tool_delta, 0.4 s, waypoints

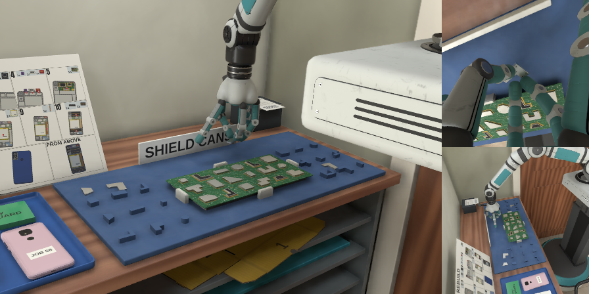R 56 406 1151, 0 100 0, 78 0 -62, 11, tips 0 -14 145, 103 -33 138, 7 13 147, -7 9 143, -101 -33 139. Base. Camera 474, 2 36 93, 100 -5 0

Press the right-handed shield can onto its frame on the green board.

R469521470499500429489t500505498i493502505m498494497r500501500l501500501 B500500500
